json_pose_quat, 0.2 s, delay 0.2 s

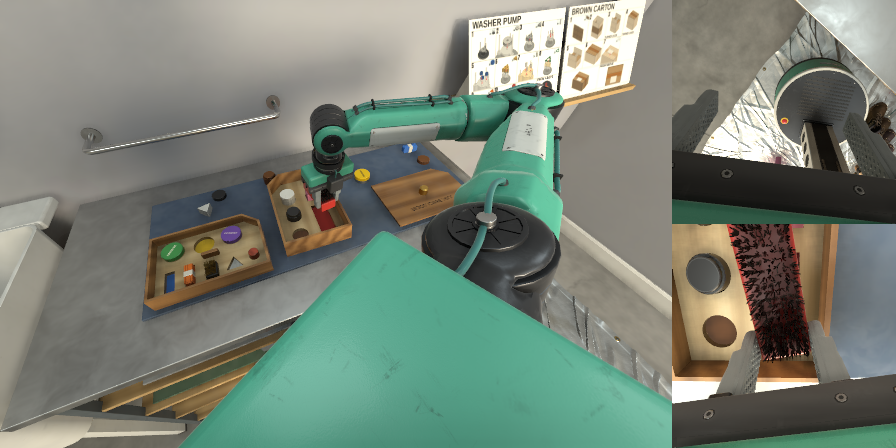R 413 -405 108, 13 -4 -99, -34 -94 0, 41. L 447 306 345, 0 0 -100, 0 -100 0, 110. Base. Head -50 50. Camera 90 -69 566, 42 -48 -77, -76 -64 -1
{"right": {"position": [0.413, -0.405, 0.108], "rotation": [0.011, 0.983, -0.172, 0.070], "gripper": 0.041}, "left": {"position": [0.447, 0.306, 0.345], "rotation": [0.001, -1.000, 0.000, -0.001], "gripper": 0.110}, "base": [0.000, 0.000, 0.000], "head": [-0.870, 0.875]}

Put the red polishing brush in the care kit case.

{"right": {"position": [0.391, -0.385, 0.075], "rotation": [0.014, 0.965, -0.255, 0.067], "gripper": 0.029}, "base": [0.000, 0.000, -0.001]}
